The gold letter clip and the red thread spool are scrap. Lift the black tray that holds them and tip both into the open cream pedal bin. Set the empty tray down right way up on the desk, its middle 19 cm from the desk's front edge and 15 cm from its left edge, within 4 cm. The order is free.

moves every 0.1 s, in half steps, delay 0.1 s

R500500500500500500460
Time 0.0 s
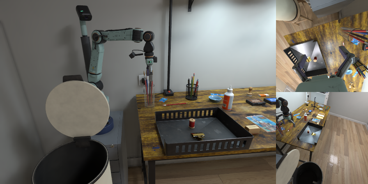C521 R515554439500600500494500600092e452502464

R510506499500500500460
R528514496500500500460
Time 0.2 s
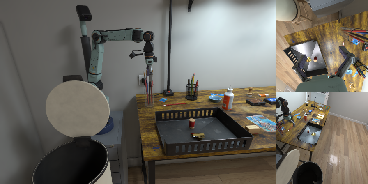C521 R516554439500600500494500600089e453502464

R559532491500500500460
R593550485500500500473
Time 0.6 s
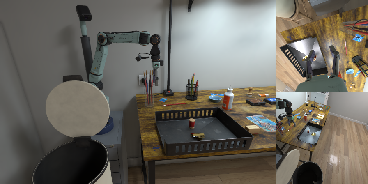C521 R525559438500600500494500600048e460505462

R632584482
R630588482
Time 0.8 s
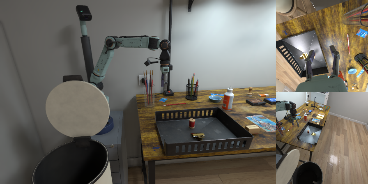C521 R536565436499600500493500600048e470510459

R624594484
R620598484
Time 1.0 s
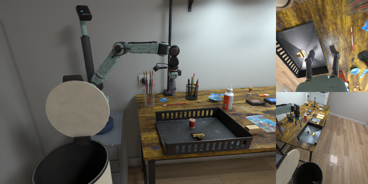C521 R549574434499600500493500600048e485522455

R599590486
R575572490
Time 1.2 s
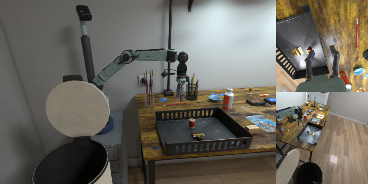C521 R558582433499600500493500600048e493533452

R547548494
hold
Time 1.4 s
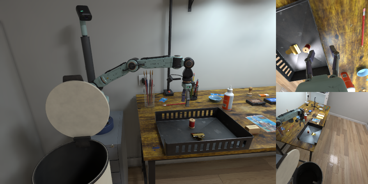C521 R563587433499600500493500600048e498542451

hold
hold
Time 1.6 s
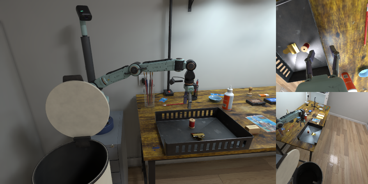C521 R564588432499600500493500600048e499544451

hold
R500502498
R500520498
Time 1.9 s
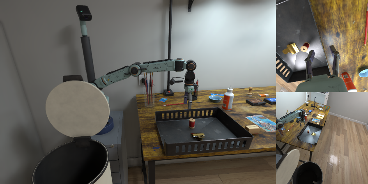C521 R564588432500600500493500600048e499544451

R500538498
R500558498
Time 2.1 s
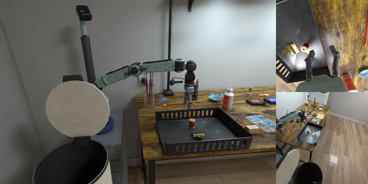C521 R564591432500600500493500600048e499544451

R500566498500498498500
R500568498
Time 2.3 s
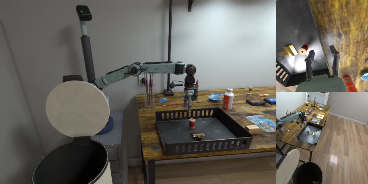C521 R564596432500600500493500600048e499544451

R500564500
R500548500
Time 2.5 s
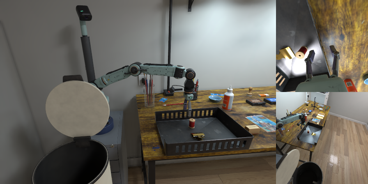C521 R564601432500600500492500600048e499544451

R500532500500500500460
R500516500500500500460
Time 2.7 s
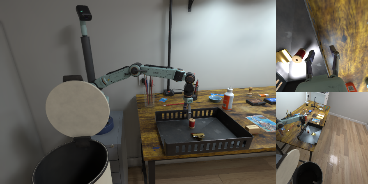C521 R564604432500600500492500600048e499545451

R500508500500500500460
R500504500500500500460
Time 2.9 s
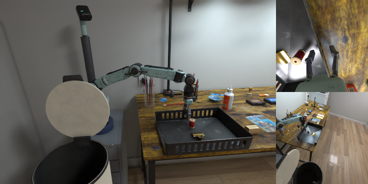C521 R564605432500600500492500600034e499545451

R500502500500500500466
hold
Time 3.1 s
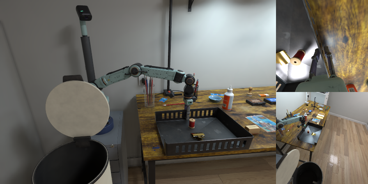C521 R564605432500600500492500600004e499545451

hold
hold
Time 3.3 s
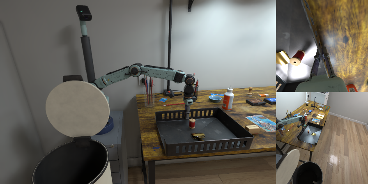C521 R564605432501600499492501600003e499545451

hold
hold
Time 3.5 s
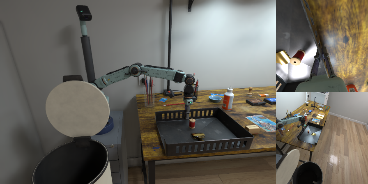C521 R564606432501600499492501600003e499545452

R500492500500500500500
R500480500496500500500
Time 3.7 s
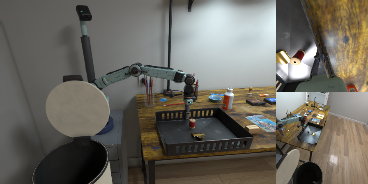C521 R564605432501600498492502600003e499545452

R498458500494500500500
R500438500490500499500
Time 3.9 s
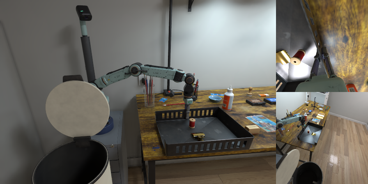C521 R564603432500600497492503600003e499544452

R500428500492500499500
R500428498492500499500
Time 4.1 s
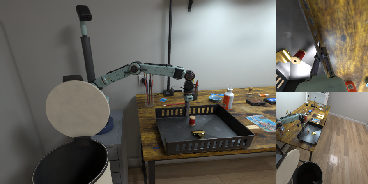C521 R564598432500600496492504600003e499542453

R500444498
hold
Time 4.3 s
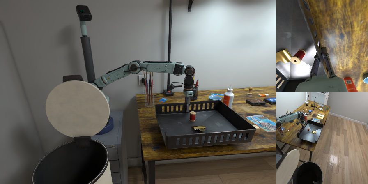C521 R564592432500600495492505600003e498541453

hold
hold
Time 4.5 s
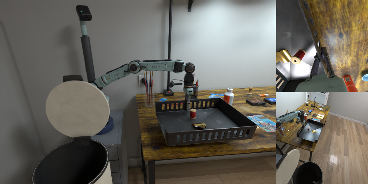C521 R564591432500600495492505600003e498541453

R502498500496500500500
hold
R502498500494500500500
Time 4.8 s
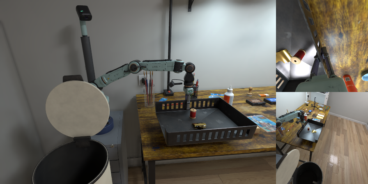C521 R564591432500600494492506600003e498541453

hold
hold
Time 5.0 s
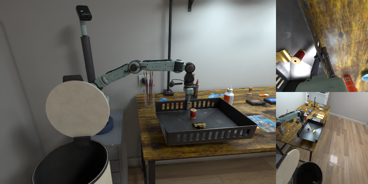C521 R564591432500600494492506600003e498541454

hold
R491500493494498500500
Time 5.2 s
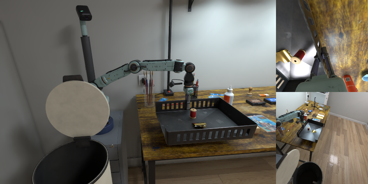C521 R564591432500600493492507599003e498541454

R479502484494496502500
R454498468494492502500
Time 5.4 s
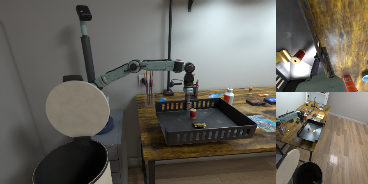C521 R563592431500600493491507599003e497539454

R432492452498488504500
R409486437500484506500
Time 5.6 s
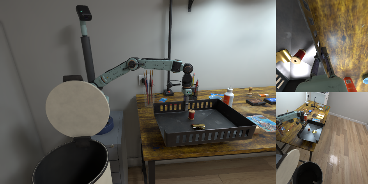C521 R558591428500600492488508599003e494534454

R394484425499480508500
R384482418499478510500
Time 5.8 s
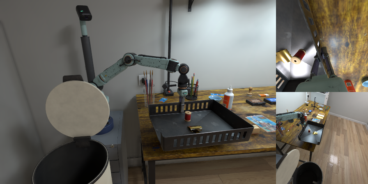C521 R552591424499600493484507599003e492531453

R382480416499478512500
R382480416499476512500
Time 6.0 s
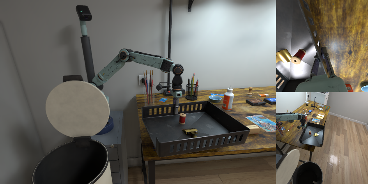C521 R543589417497600494477506597003e487526451

R384478414499476512500
R385478412499474512500
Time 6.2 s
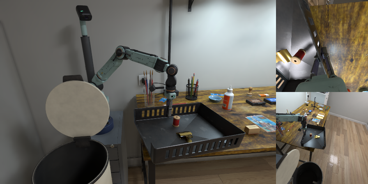C521 R531588408493600494469504595003e482521450

R385476409499474512500
R387476409499472512500
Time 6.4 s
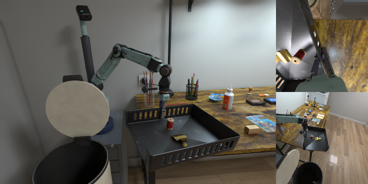C521 R524586403490599494463502593003e480520449

R391476405497470514500
R393476403497468514500
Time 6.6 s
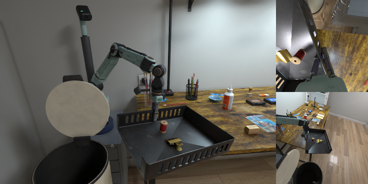C521 R512584394487599493454500589003e477518446

R396474401497468516500
R398472399497466516500
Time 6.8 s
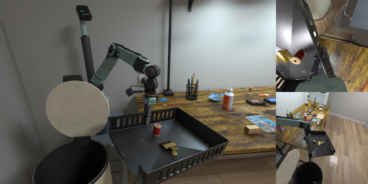C521 R504583386483598492445497584003e476519443

R400470398495464518500
R404468394492460519500
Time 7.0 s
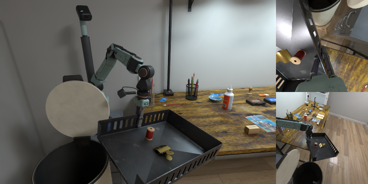C521 R496580377479597490437495578003e475520440

R408466390492458519500
R413462389490454521500
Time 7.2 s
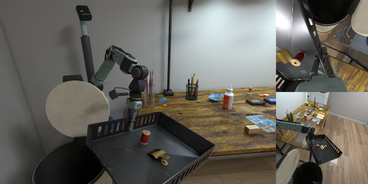C521 R488578369475596485429492570003e474522435

R419458389490452523500
R428454394488450523500
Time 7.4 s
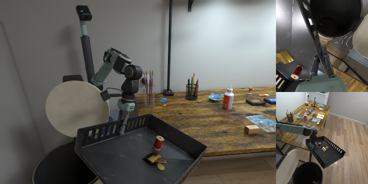C521 R481575360471593480421488560003e473525431

R438454401486450523500
R449452410486450523500
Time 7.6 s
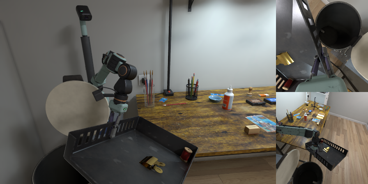C521 R476571351468591473414484548003e471528426

R460452421486450523500
R471450431486452523500
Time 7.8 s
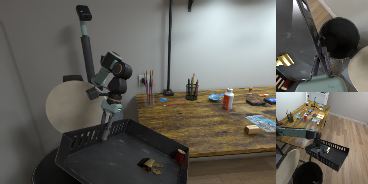C521 R473569346466588467410480539003e470529424

R481448442484452523500
R488442453484454523500
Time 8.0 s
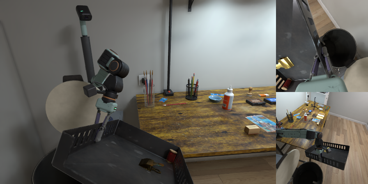C521 R470565341465584459407474527003e469531422

R489434461482454525500
R490426469482456527500
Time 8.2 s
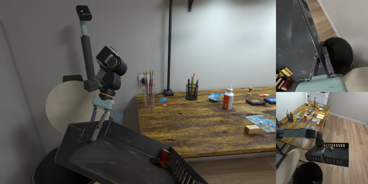C521 R469559336465578449407467513003e469531421

R488416475480458528500
R485406483480462528500
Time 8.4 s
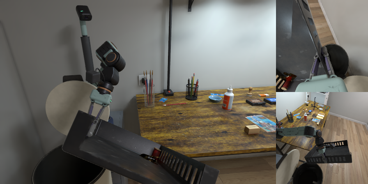C521 R468553334466572440409459503003e471531423

R481396488479464530500
R476386496479468532500
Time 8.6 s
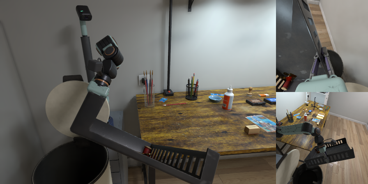C521 R467545332466566433413451496003e472530425

R472380500477472536500
R467376505477476538500
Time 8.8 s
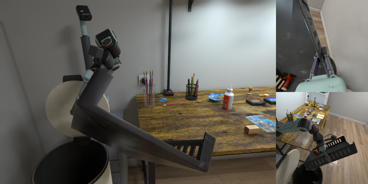C521 R465535332466558426419442492003e473529427

R465376509477482540500
R463384515477488542500
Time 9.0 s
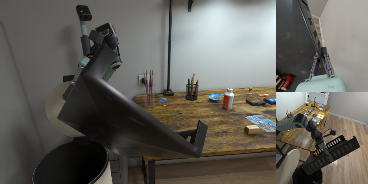C521 R462525332465549420427433491003e474527429

R462396519477492542500
R464416521479500542500
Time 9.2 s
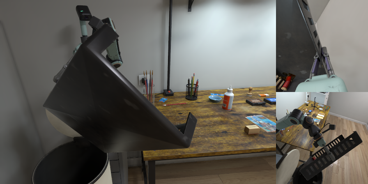C521 R459517334462539416436423494003e476528431

R466434521481506543500
R470458520483516541500
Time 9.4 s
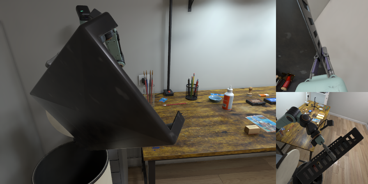C521 R456511335457529414446416499003e479530432

R475478514483522539500e537558487
R481498509485526535500e532566478
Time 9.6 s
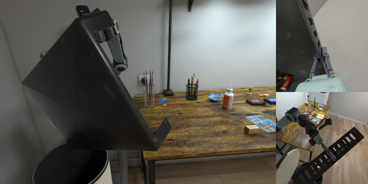C521 R454508337450519416456410506003e483534432

R484512501487530533500
R488526495489532531500
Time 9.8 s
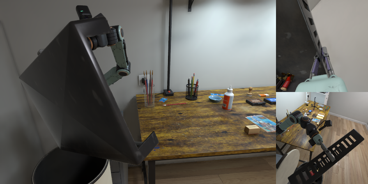C521 R453508337444513418463408511003e484537431

R495534492492534529500
R505536492490532529500
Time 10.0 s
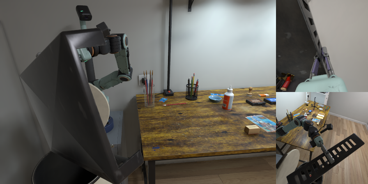C521 R452511337435505424473405516003e486543428

R512536497488530529500
R524536502485528531500
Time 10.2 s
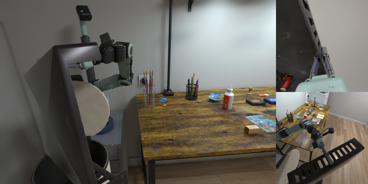C521 R452514336427496432485404522003e487551425

R533536509483524533500
R545536514483520535500
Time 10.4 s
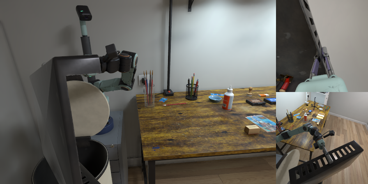C521 R455517336423487438495404527003e488556424

R555536520481516537500
R564536529481514537500
